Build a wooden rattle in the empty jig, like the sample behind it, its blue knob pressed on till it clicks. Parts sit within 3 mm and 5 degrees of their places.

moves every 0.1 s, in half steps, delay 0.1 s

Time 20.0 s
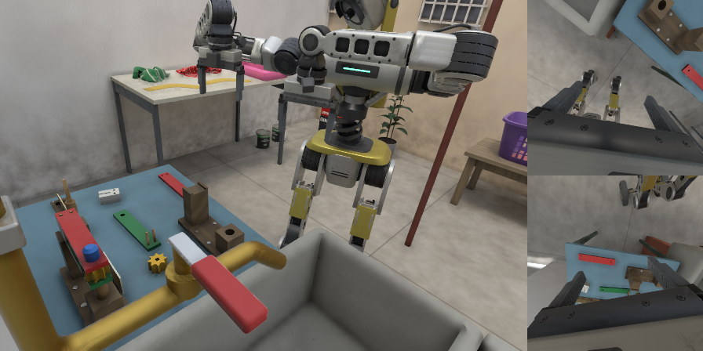C529 R472568479500600500591500458110e453539544 L529577436500600500409500542110e595521406

hold
B500500497
B500500490
B500500480
R499500502 B500500469
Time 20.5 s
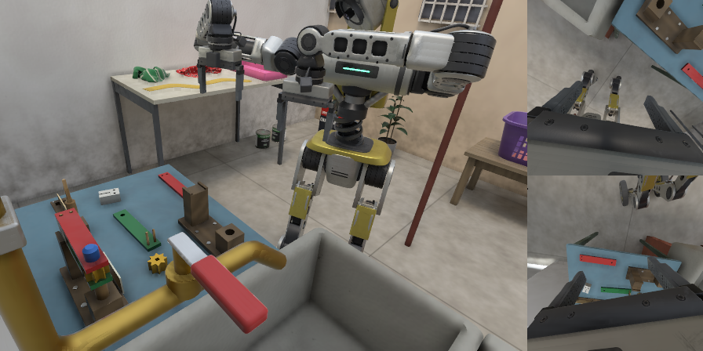C529 R471568482500600500590500456110e454539547 L527577438500600500410500544110e592521406

B500500459
L499500502 B500500451
B500500443
R499500502 B500500436
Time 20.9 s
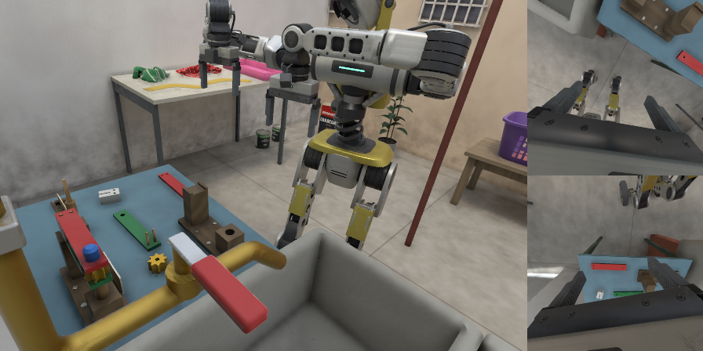C529 R469568498500600500582500443110e462539565 L518577446500600500418500557110e577521405

B500500430
B500500425
L499500502 B500500422
B500500421
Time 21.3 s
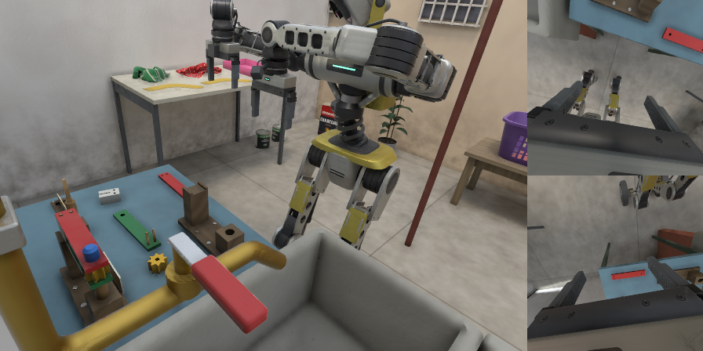C529 R470568523500600500568500427110e478540589 L506577461500600500432500573110e555521408

B500500420
B500500420
B500500423
B500500427
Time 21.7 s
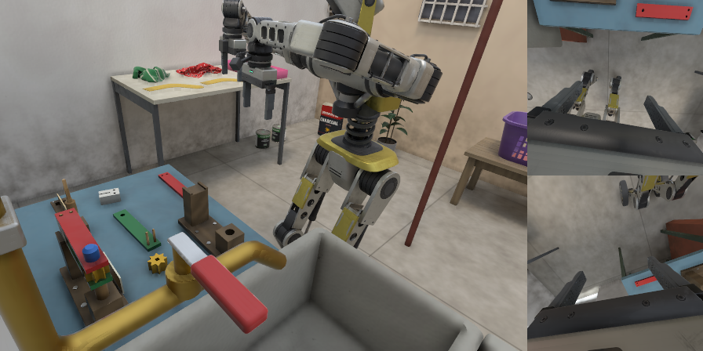C529 R477568548500600500548500412110e500540611 L497577480500600500452500587110e532521417

B500500431
B500500437
B500500445
L499500497 B500500453
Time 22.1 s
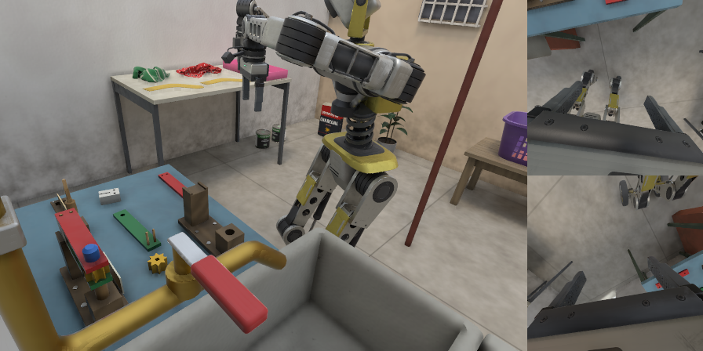C529 R487568567500600500531500405110e522540624 L494577496500600500469500595110e516521427

R501500498 B500500461
B500500471
B500500481
R498500499
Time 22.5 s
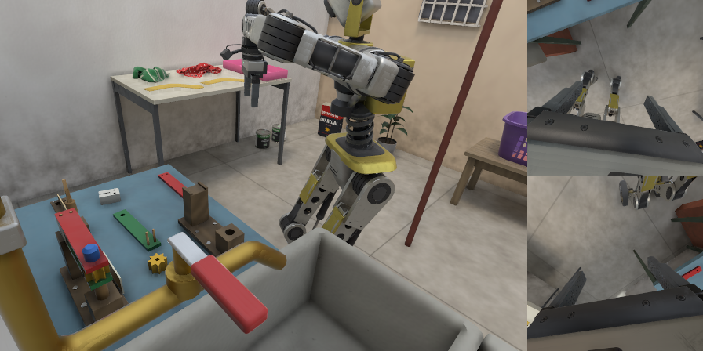C529 R493568575500600500522500402110e533540629 L493577504500600500478500598110e509521433

L501500498 B501500502
R499500497 B503500511
B505500520
B507500529
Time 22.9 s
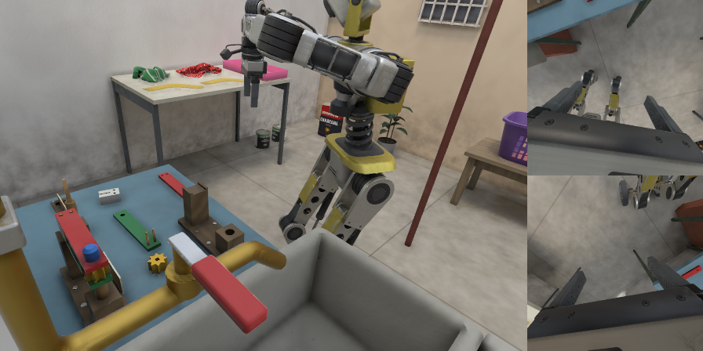C529 R491568573500600500523500403110e531539628 L493577502500600500477500597110e509521432

R498500499 B510500538
L499500497 B512501546
B513501553
B515501560
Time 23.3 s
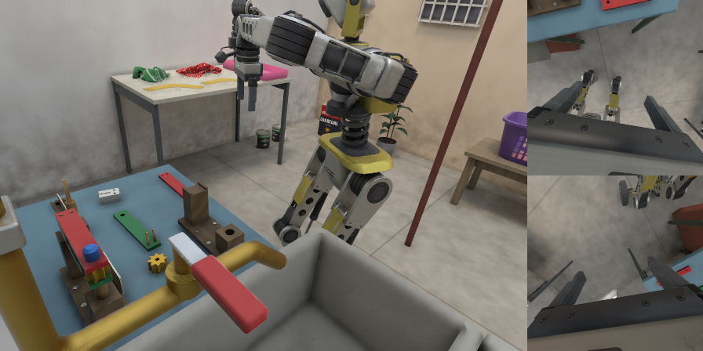C529 R477568558500600500537500407110e508539618 L489577488500600500463500593110e516521421

B517501566
R498500499 B518501571
R499500497 B519501576
B519501579
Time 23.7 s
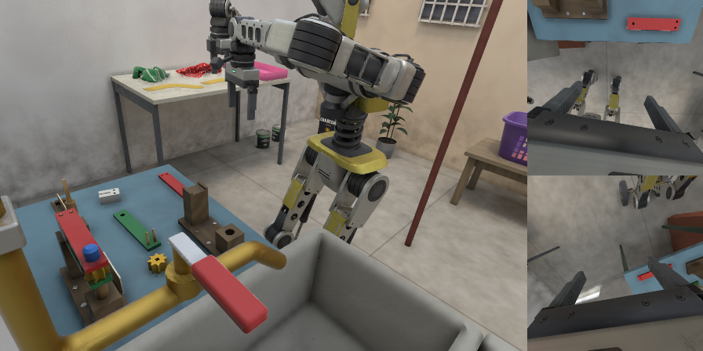C529 R461568533500600500556500417110e479539598 L488577467500600500444500583110e528521407

B520502581
B521502582
L501500498 B521502582
B520501581
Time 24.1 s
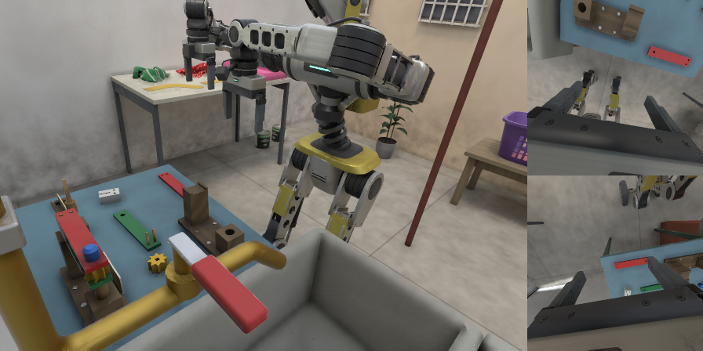C529 R450568500500600500575500433110e451539568 L492577443500600500425500567110e546521395

B519501579
B519501575
B518501571
B517501567
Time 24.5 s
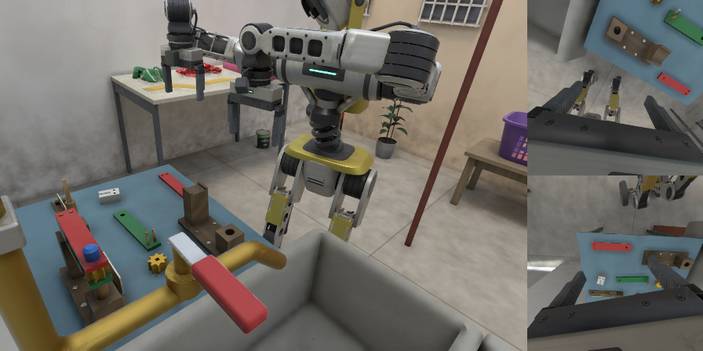C529 R446568468500600500588500452110e432539534 L500577422500600500412500548110e564521387

B515501561
B514501554
L499500502 B512501546
B510500539
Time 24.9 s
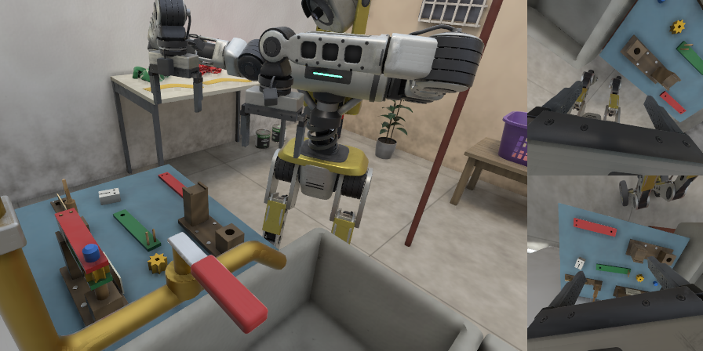C529 R449568445500600500595500467110e424539507 L510577408500600500405500533110e578521385

R499500502 B507500530
B505500521
B503500512
R499500502 L499500502
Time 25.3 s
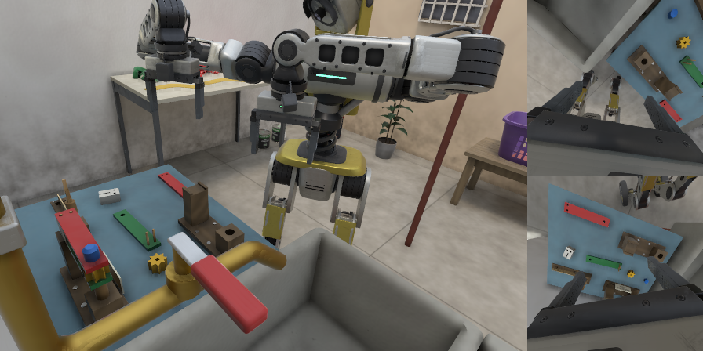C529 R451568436500600500597500474110e421539496 L514577403500600500403500526110e584521384

hold
hold
hold
hold
R480510491500520500495 L527500499
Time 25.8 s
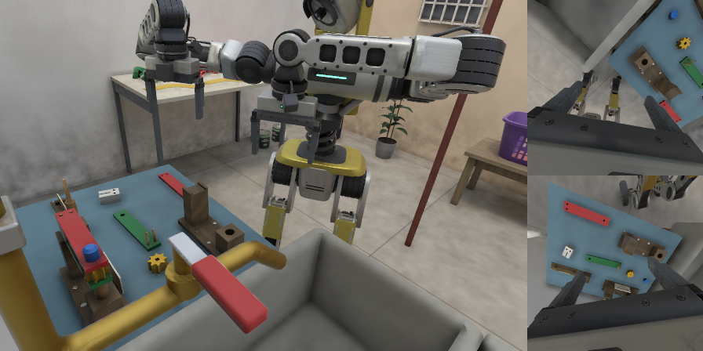C529 R451568436500600500597500474110e421539496 L514577403500600500403500526110e584521385

R458520480500542500485 L561500498
R437530470500564500500 L591500494
R421538465500578500491 L609500494
R412542461500584500500 L617500496
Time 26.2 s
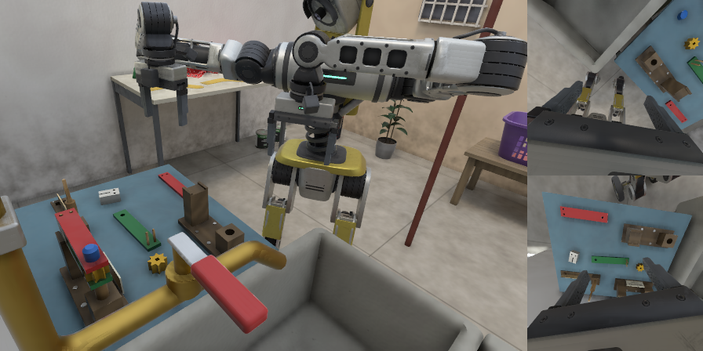C529 R440573431500600500581500442086e421541497 L529577402500600500403500526110e601522382

R411542460499588502490 L619500496e621506511
R412540461499588502500 L610500497e614504521
R412540461499588502491e495486473 L594500498
R411542458499588502500e495486464 L570500497
